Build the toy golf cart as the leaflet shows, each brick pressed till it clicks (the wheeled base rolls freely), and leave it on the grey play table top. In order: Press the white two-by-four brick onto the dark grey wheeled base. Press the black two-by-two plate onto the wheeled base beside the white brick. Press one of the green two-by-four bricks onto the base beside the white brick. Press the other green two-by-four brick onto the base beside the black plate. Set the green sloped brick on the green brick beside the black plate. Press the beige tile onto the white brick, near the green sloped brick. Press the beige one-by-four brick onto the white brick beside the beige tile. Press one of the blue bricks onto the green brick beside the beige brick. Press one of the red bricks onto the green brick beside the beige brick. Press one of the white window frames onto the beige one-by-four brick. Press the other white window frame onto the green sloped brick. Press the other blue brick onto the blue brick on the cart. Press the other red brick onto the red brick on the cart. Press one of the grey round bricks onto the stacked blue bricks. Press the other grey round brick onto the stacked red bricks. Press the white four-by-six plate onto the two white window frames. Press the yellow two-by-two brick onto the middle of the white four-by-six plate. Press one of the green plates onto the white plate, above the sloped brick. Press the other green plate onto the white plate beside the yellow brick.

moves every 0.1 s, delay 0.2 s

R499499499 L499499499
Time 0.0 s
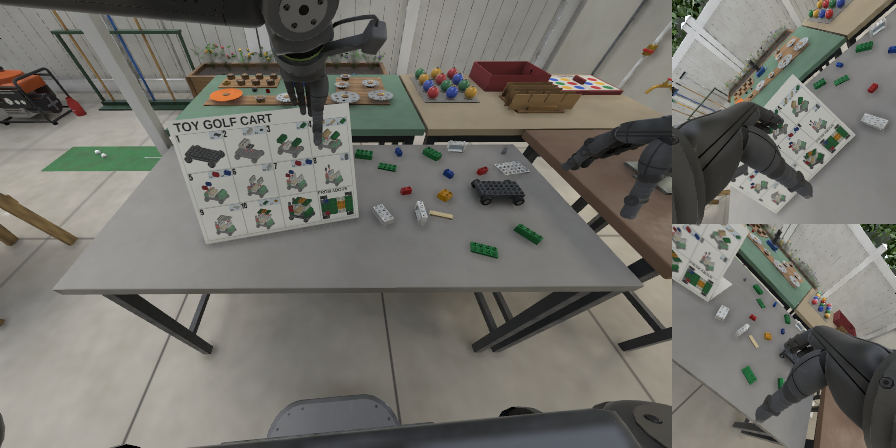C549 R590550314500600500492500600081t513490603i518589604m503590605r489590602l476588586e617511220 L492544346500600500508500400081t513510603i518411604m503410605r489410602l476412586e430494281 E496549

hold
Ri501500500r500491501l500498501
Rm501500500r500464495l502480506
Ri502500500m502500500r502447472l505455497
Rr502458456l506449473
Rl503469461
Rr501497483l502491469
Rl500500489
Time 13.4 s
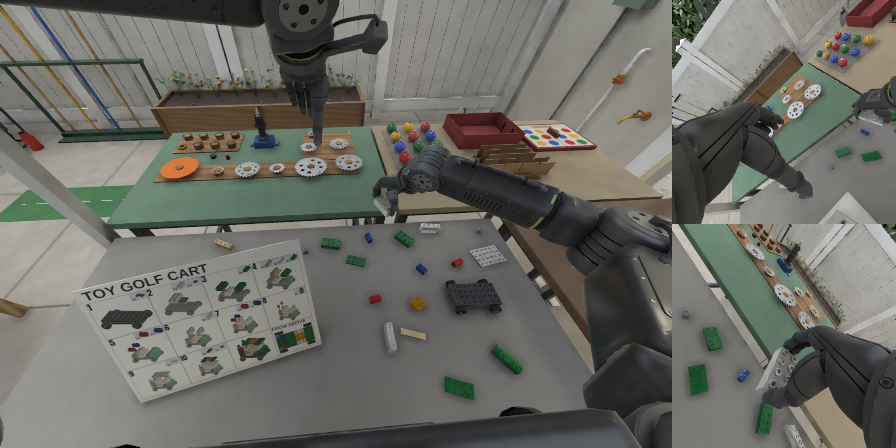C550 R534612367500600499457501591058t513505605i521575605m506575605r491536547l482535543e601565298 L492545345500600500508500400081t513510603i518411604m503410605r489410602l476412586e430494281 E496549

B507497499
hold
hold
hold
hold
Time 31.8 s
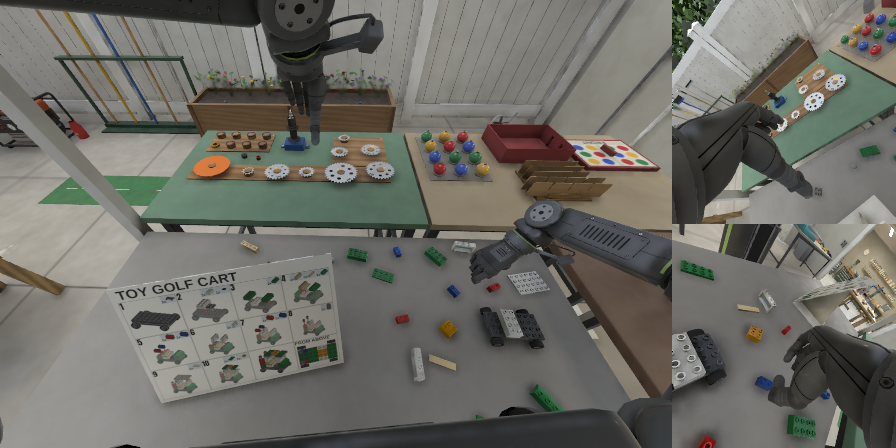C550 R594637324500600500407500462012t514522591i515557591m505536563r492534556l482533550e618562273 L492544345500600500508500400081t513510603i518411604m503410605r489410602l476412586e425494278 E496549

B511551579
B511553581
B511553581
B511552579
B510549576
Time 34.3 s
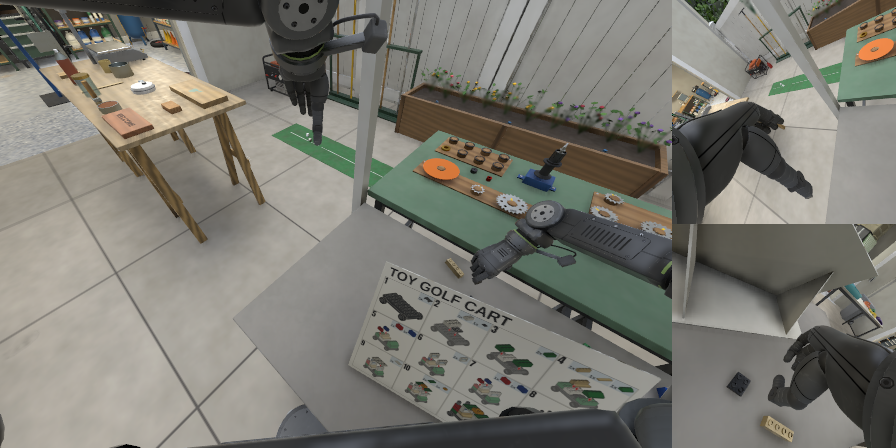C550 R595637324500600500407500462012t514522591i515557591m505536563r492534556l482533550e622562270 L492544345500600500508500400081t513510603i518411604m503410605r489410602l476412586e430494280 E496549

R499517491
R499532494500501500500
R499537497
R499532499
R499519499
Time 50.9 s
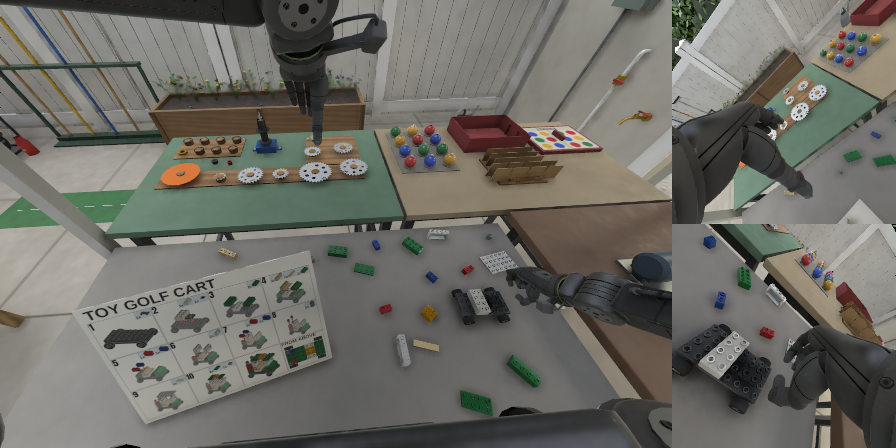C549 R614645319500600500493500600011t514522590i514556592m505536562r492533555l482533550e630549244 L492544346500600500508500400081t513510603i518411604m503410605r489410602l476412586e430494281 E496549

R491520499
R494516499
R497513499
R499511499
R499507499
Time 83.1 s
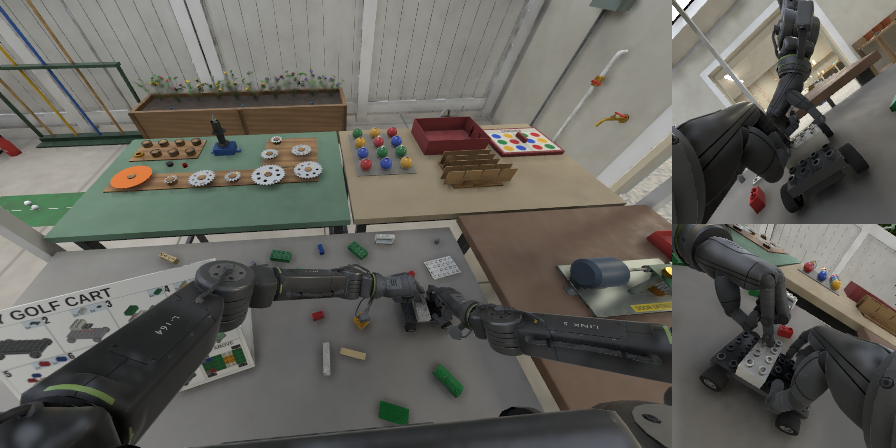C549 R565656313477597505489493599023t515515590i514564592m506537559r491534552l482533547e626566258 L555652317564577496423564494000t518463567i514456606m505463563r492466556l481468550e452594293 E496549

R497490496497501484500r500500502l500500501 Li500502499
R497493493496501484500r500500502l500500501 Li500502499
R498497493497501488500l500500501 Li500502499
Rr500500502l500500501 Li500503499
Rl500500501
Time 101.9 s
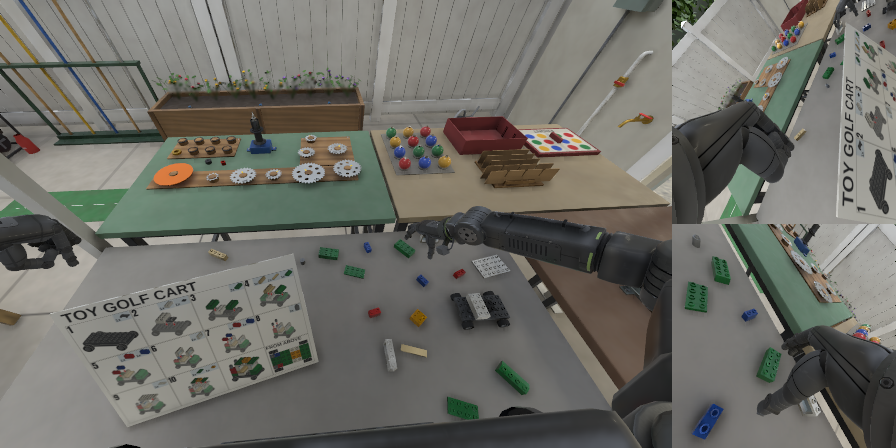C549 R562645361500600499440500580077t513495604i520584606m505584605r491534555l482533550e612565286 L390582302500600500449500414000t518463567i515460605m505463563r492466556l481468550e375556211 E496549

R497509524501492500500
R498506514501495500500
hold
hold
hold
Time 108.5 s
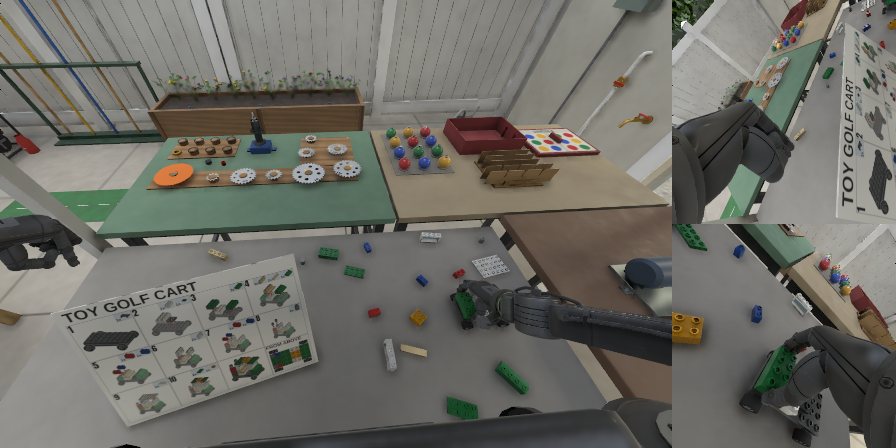C549 R588652314500600498493502600058t513506605i520575606m506575605r491536547l482535542e629557252 L390583302500600500449500414000t518463567i515460605m505463563r492466556l481468550e374556212 E496549

R502501500
R502501499
hold
R501501498
R500501498
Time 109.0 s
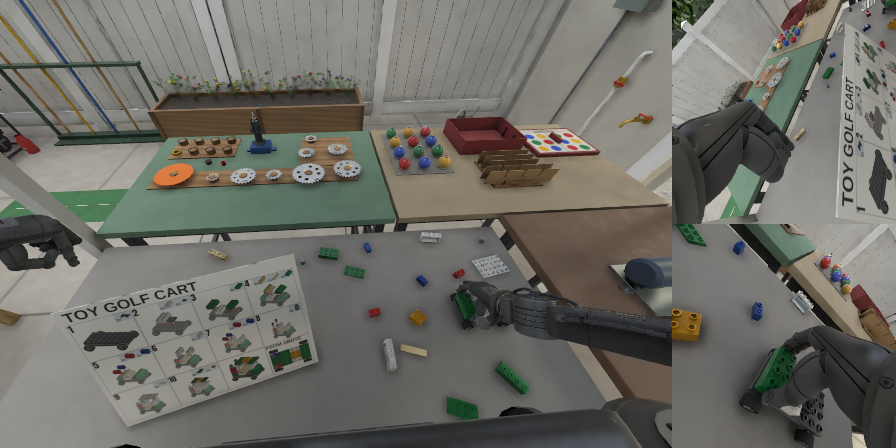C549 R589653314500600498493502600058t513506605i520576606m506576605r491536547l482535542e629557252 L390583302500600500449500414000t518463567i515460605m505463563r492466556l481468550e374556212 E496549

hold
R500501498
R500502498
R501504499
R501506499
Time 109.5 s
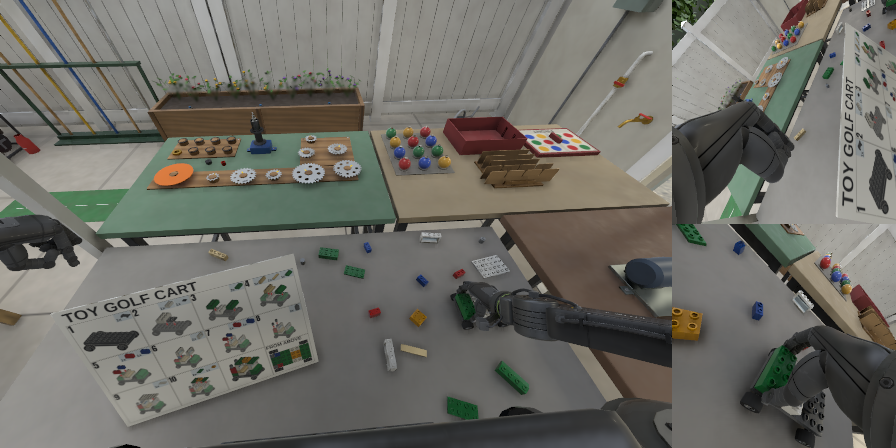C549 R589653314500600498493502600057t513506605i520576606m505576605r491536547l482535542e629557253 L390583302500600500449500414000t518463567i515460605m505463563r492466556l481468550e374556212 E496549

R501507499
R501508499
R501510499
hold
hold
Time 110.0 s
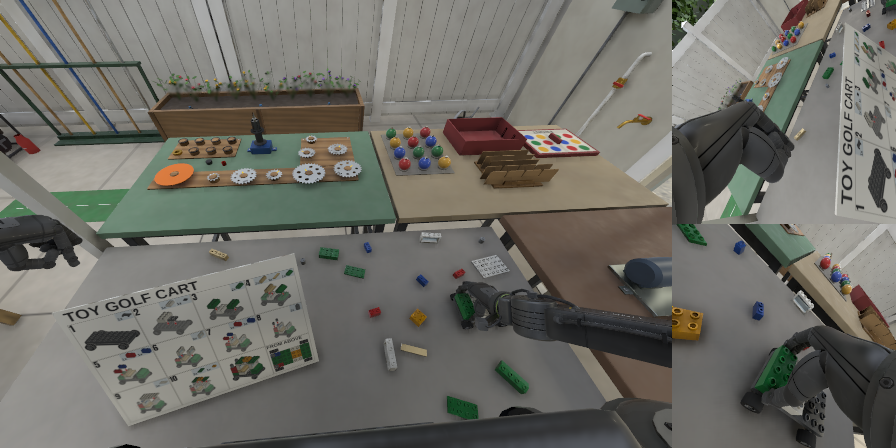C549 R589654315500600499493501600058t513506605i520576606m505575605r491536547l482535542e629558254 L390583302500600500449500414000t518463567i515460605m505463563r492466556l481468550e375556212 E496549

hold
R502508499
R502510499
R502512499
R502513499
hold
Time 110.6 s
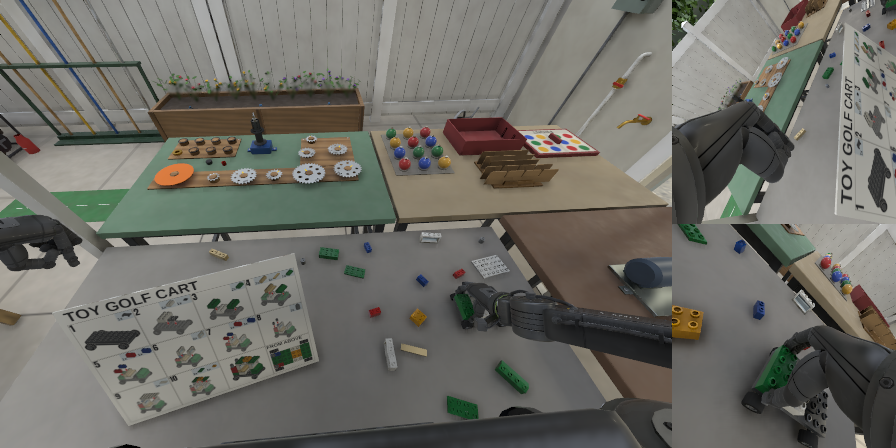C549 R589655315500600499493501600058t513505605i520575606m505575605r491536547l482535542e629559254 L390583302500600500449500414000t518463567i515460605m505463563r492466556l481468550e375556212 E496549

R502510499t503539491i498481499m499481497
R502502499499501501500
R502496499t502530495i499486500m500485498
R501495499t501510500i500495500m500495500
Rt500499500i501500500m501500500
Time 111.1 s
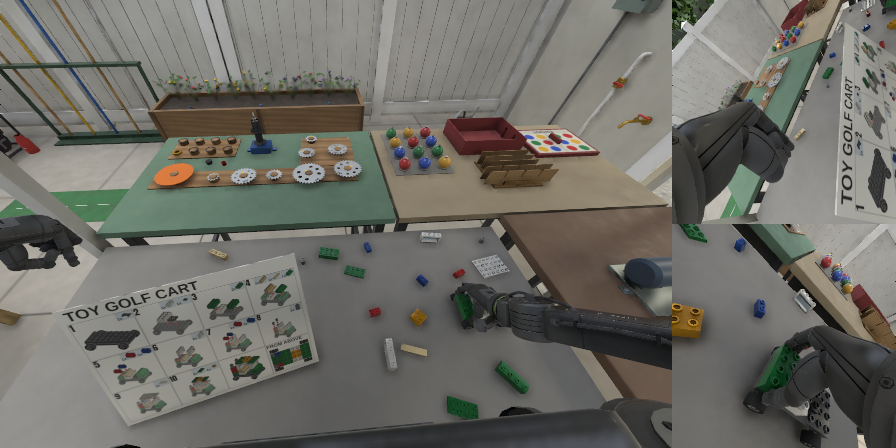C549 R589655314500600498493502600058t512505605i520576606m505576605r491536547l482535542e629558253 L390583302500600500449500414000t518463567i515460605m505463563r492466556l481468550e374556212 E496549

Rt500499500i500501500m500501500
Rt501499500i500502500m500501500
Rt501499500i500502500m500502500
Rt501495499i500505500m500505500r500499501l500500501
Rt500490499i500506500m500509500l500499503
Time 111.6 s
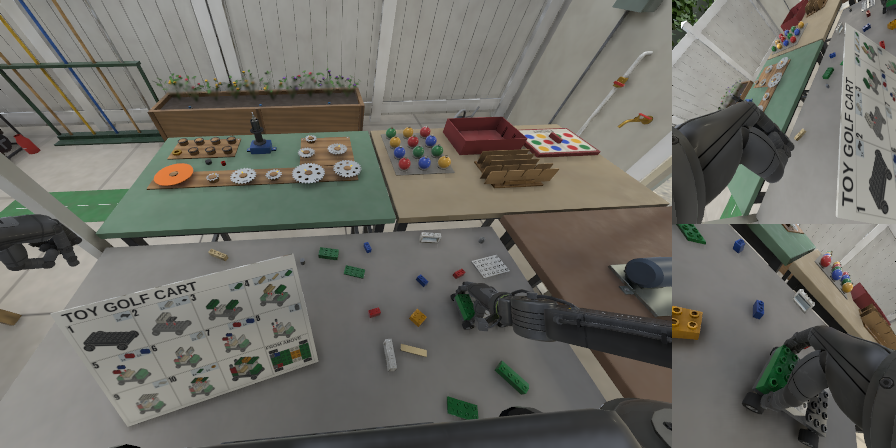C549 R589654314500600498493502600064t513502605i520578605m506578605r491536547l482535542e629558253 L390583302500600500449500414000t518463567i515460605m505463563r492466556l481468550e374556212 E496549

Rt500493500i499505500m500506500r500499505l501498505
Rm500502500l500499503
R500498499t500501500i499500500m500499500l500500502
R500486499500499500500i500499500r500499504l500500501
R499474500500497500500t500501500l501500501
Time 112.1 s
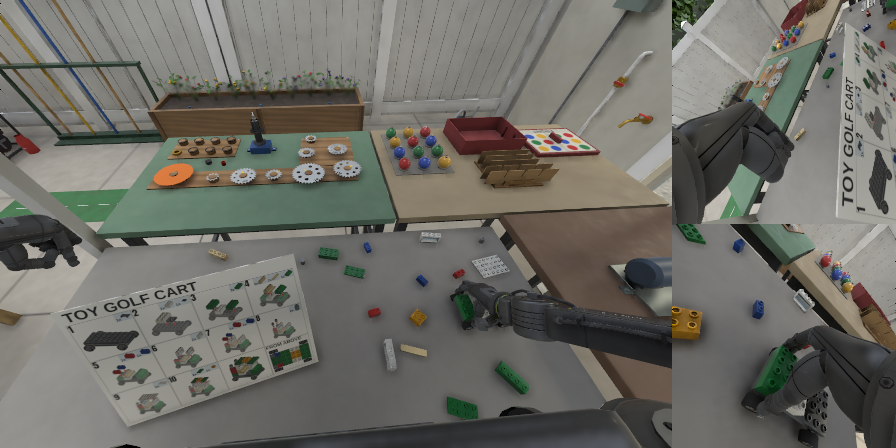C549 R589654314500600498493502600077t513494604i520584606m506584605r491534552l481533547e629558253 L390583302500600500449500414000t518463567i515460605m505463563r492466556l481468550e374556212 E496549

R493466503500492500500l501500501
R483467508500487500500r500500501l501500501
R468474517501482500500l500500501
R456483525501480500500l500500501
R447489530500478500500r500500501l500500501
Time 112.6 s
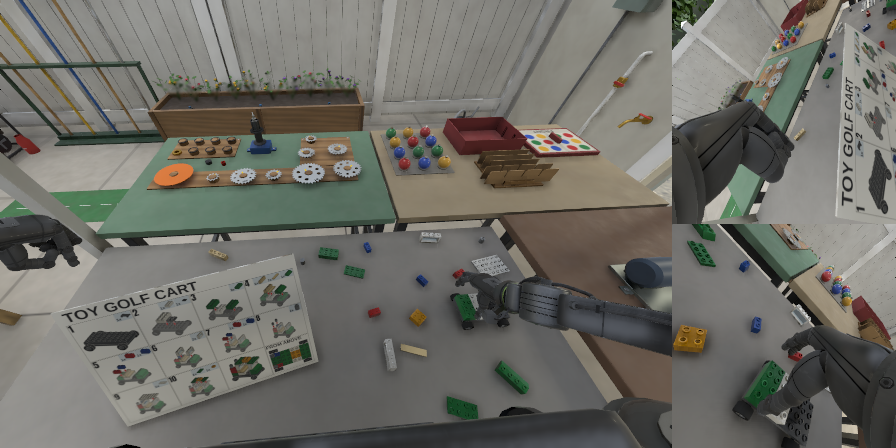C549 R582642318500600498477502597076t513495604i520583606m506584605r491533555l482533549e630554250 L390583302500600500449500414000t518463567i515460605m505463563r492466556l481468550e374556212 E496549

R444491531500478500500e488517544
R444492531500478501500
R444493531501478501500l501500501
R444495530500478501500
R443497531501478500500
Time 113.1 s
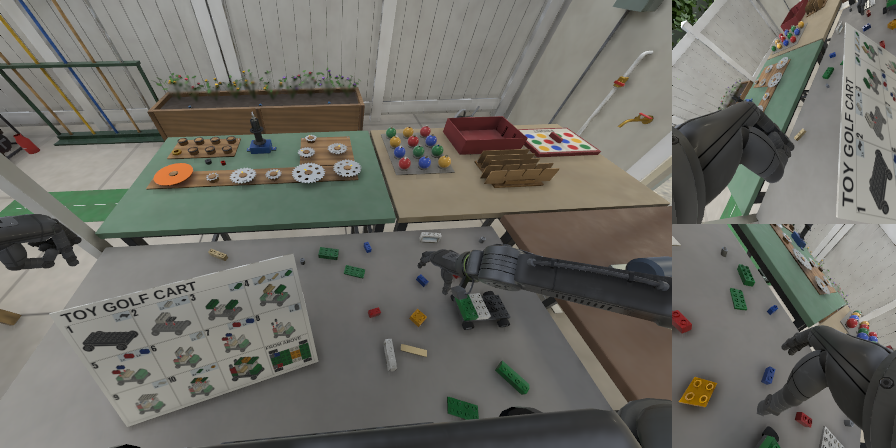C549 R558638331501600498447502585076t513495604i520583606m506584605r491533556l482533550e624561268 L390582302500600500449500414000t518463567i515460605m505463563r492466556l481468550e374556212 E496549

R443499531501478500500
R444502531501478501500
R444505531500478501500
R444507530500478501500e452503548
R444509531501478501500
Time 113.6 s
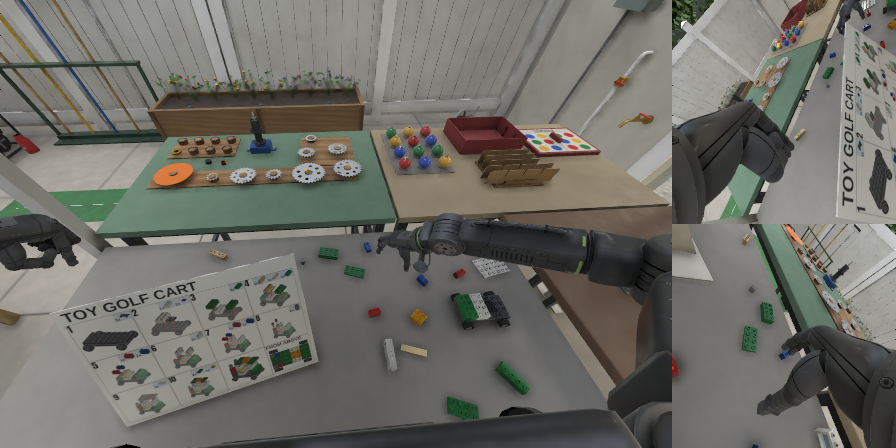C549 R533639345501600498422502562076t513495604i520583606m506584605r491533556l482533550e609565290 L390582302500600500449500414000t518463567i515460605m505463563r492466556l481468550e374556211 E496549

R445511530501478500500
R446513530501478500500
R447513530501479501500
R450513528501480501500
R455512524501482501500
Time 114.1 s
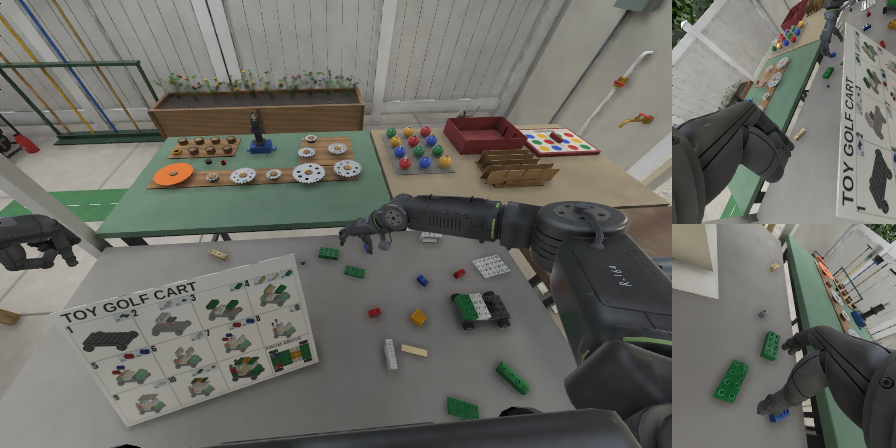C550 R509644358501600499406502534076t513495604i520583606m506584605r491533556l482533550e585570306 L390582302500600500449500414000t518463567i515460605m505463563r492466556l481468550e375556211 E496549

R464510518501485501500
R473508513501489501500
R485505508
R494502503500497500500
hold
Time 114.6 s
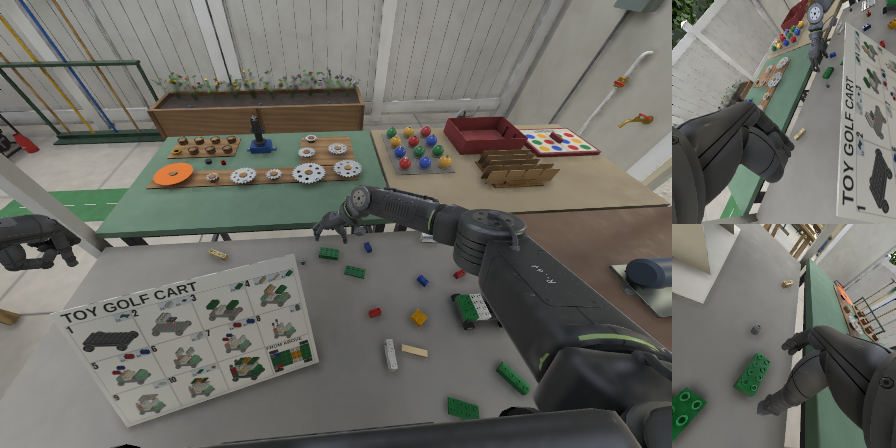C550 R496648365500600499401501516076t513495604i520583606m506584605r491533556l482533550e562579310 L391582302500600500449500414000t518463567i515460605m505463563r492466556l481468550e375556211 E496549

hold
hold
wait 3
R502499499
hold
hold
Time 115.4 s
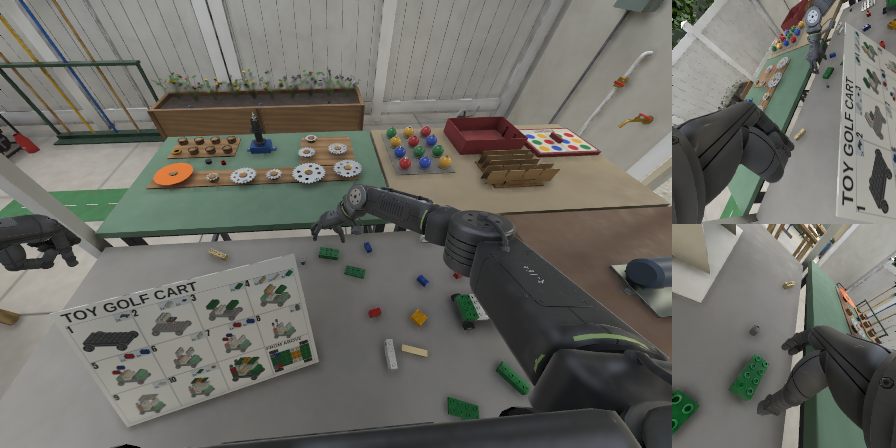C550 R495648366501600499401501515076t513495604i520583606m506584605r491533556l482533550e561579310 L391582302500600500449500414000t518463567i515460605m505463563r492466556l481468550e375556211 E496549

hold
R501509493501500500500
R500518488
R499523486501500501500
R500522488
R500519492
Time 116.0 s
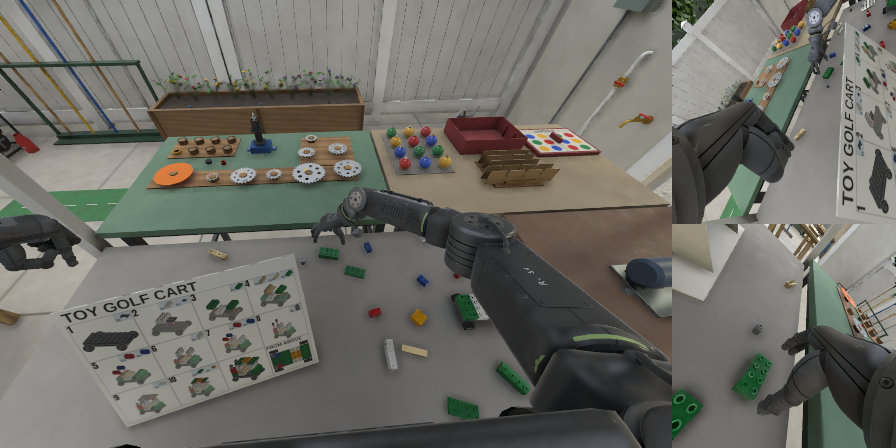C550 R495651364501600500401501515076t513495604i520583606m506584605r491533556l482533550e562581308 L391582302500600500449500414000t518463567i515460605m505463563r492466556l481468550e375556211 E496549

R500518495e491508497
R500516497
R501513498
R501508498
hold
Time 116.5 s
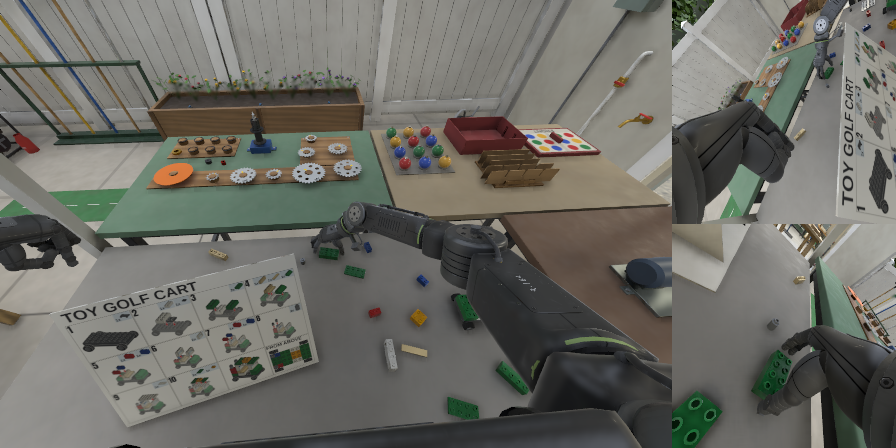C550 R495660361500600500401500515076t513495604i520583606m506584605r491533556l482533550e559585307 L390582302500600500449500414000t518463567i515460605m505463563r492466556l481468550e375556211 E496549

hold
Rt500504500i500498500m500497500
Rt500506500i500496500m500495500
Rt500506500i500496500m500494500
Rt499506500i500496500m500495500
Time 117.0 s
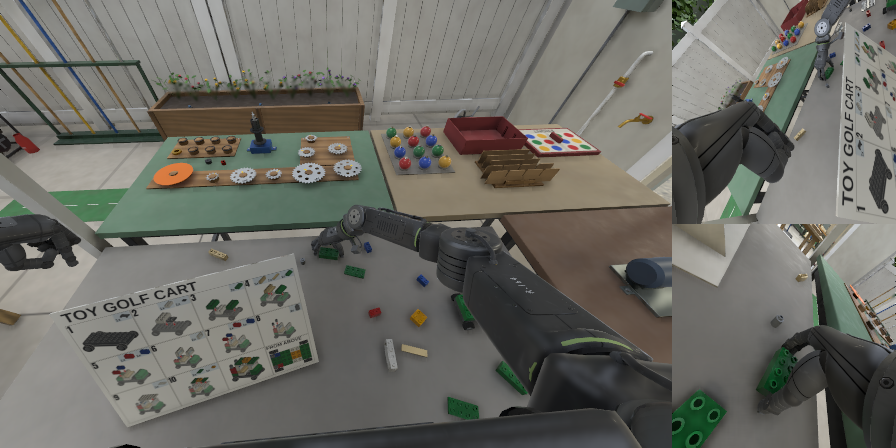C550 R495661361500600500401500515070t513498604i520581606m506581605r491533556l482533550e559586306 L391582302500600500449500414000t518463567i515460605m505463563r492466556l481468550e375556211 E496549

Rt499506500i500496500m500495500
Rt500506500i500496500m500495500
Rt500501500i500496500m500500501
Rt501514500i500495500m500494500r500500499l500500499
Rt502529496i499488500m500486498r500500497l500500498
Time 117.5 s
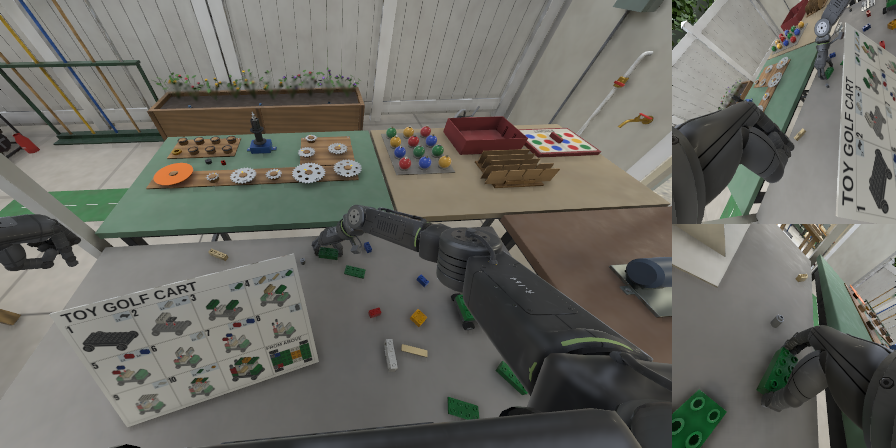C550 R495661361500600500401500515061t513503604i520576605m506577605r491533556l482533550e559586306 L391582302500600500449500414000t518463567i515460605m505463563r492466556l481468550e375556211 E496549

Rt503541491i499482499m499480496
Ri499481499r500500497l501500498
Ri499479498m499479495l501500498
Rt502539490r500500498
Rm500479496r500500498l500500498
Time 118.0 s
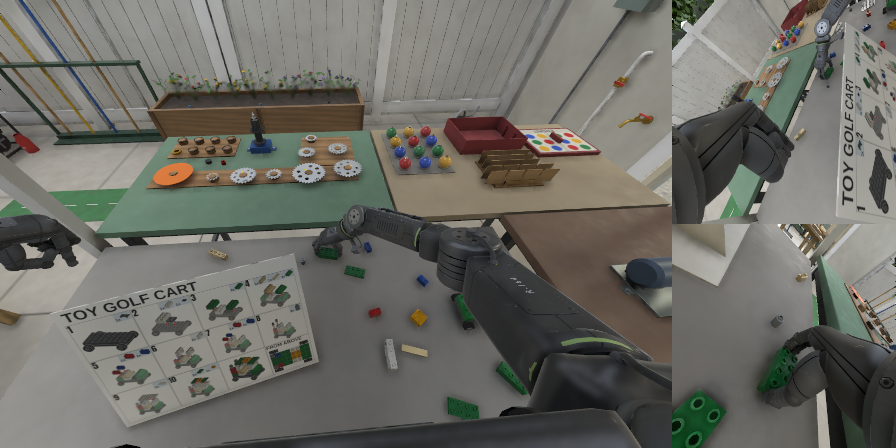C550 R495661361500600500401500515058t513506605i520575605m505576605r492533552l483533547e559586306 L391582302500600500449500414000t518463567i515460605m505463563r492466556l481468550e375556211 E496549

hold
Ri499480499r500500498l500500498
R501497499
R501489499
R502479499r500501498l500501499
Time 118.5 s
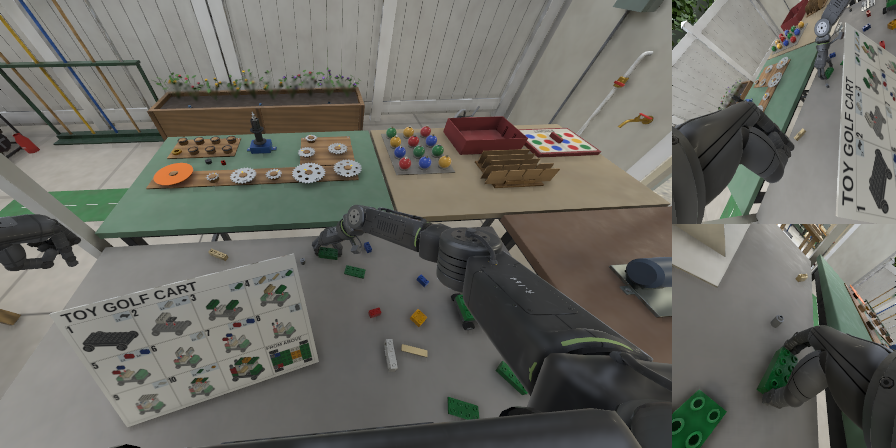C550 R495661361500600500401500515057t512506605i520575605m506576605r492533550l482533544e559586306 L391582302500600500449500414000t518463567i515460605m505463563r492466556l481468550e375556211 E496549

R502474499
R501474499
R501482499
hold
hold
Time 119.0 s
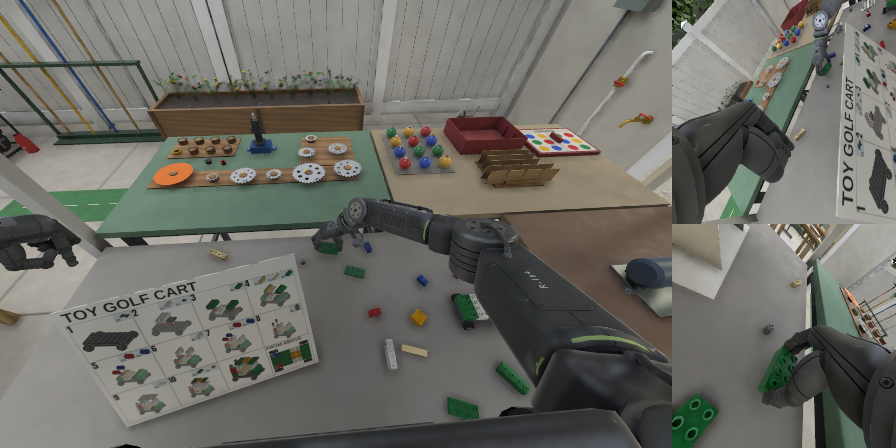C549 R495652361500600500401500515057t512506605i520575605m506576605r492534548l482534544e564581308 L390582302500600500449500414000t518463567i515460605m505463563r492466556l481468550e375556211 E496549

hold
hold
B500500497
B500500487
B500499472
B500499457
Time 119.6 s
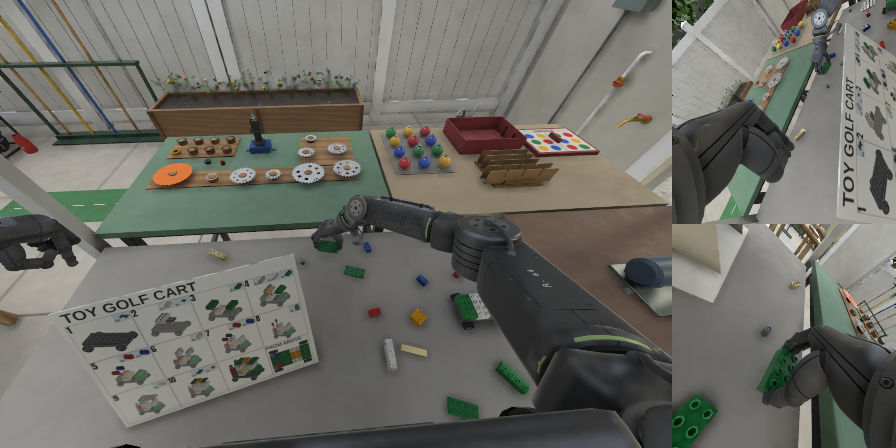C549 R495652361500600500401500515057t512506605i520575605m506576605r492534548l482534544e564581309 L391582302500600500449500414000t518463567i515460605m505463563r492466556l481468550e375556211 E496549

B501499445
Rt504540490r500501499l500501499 B501499436
B501498429
B500498425
B500498425
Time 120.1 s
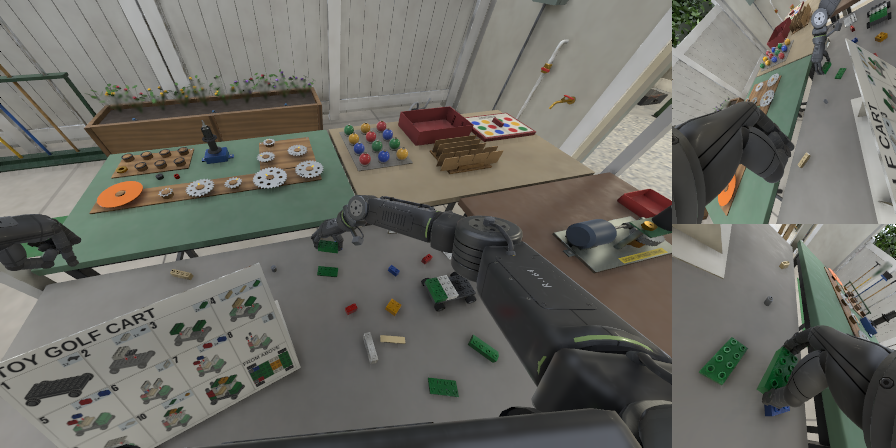C550 R495652361500600500401500515057t513506605i520576605m506576605r492535547l482535543e562581310 L391582302500600500449500414000t518463567i515460605m505463563r492466556l481468550e375556207 E496549

Rr500501500 B500498428
B501498434
B501499443
B500499455
B500499468
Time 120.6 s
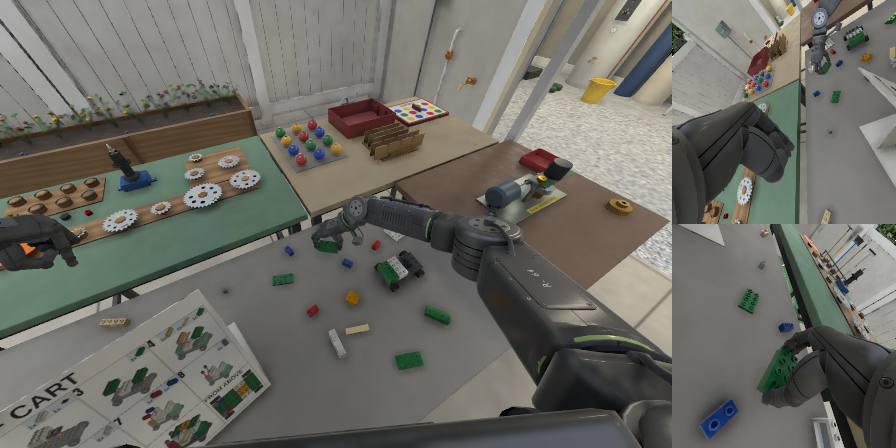C550 R495652361500600500401500515057t513506605i520576605m506576605r492536547l482535543e562581309 L390582302500600500449500414000t518463567i515460605m505463563r492466556l481468550e375556209 E496549

B500500483
hold
hold
hold
hold
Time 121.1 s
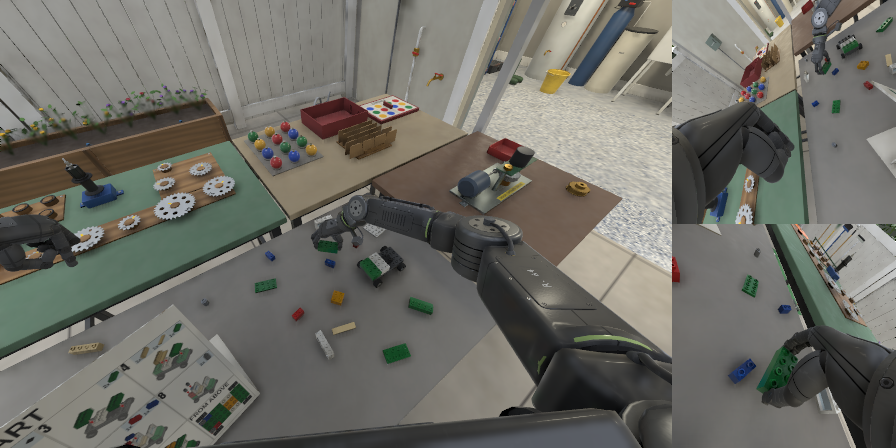C549 R495652361500600500401500515057t513506605i520576605m506576605r492536547l482535543e564581308 L390582302500600500449500414000t518463567i515460605m505463563r492466556l481468550e375556211 E496549

hold
R515491498500506500500
R529483497500512500500
R543476496500518500500
R549476495500521500500
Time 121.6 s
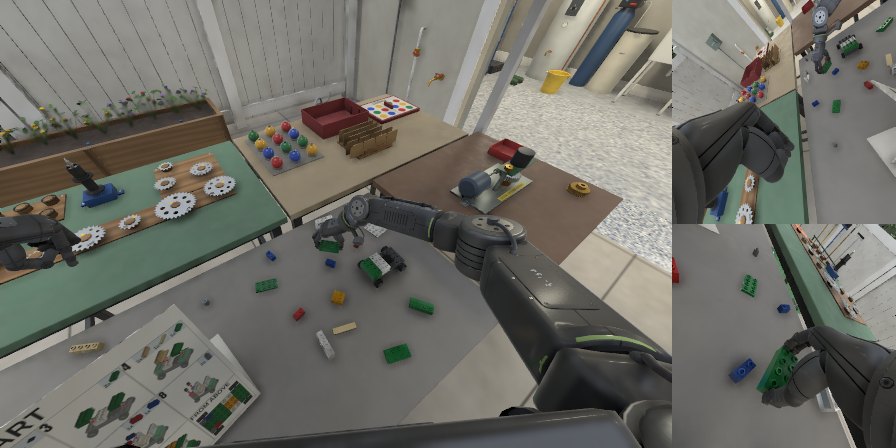C550 R501649361500600500403500524057t513506605i520576605m506576605r492536547l482535543e570578308 L391582302500600500449500414000t518463567i515460605m505463563r492466556l481468550e375556211 E496549

R551479495500522500500e549473490
R551484496499522500500e544475487
R551490496499522500500
R552496496499522500500
R552503495500522500500
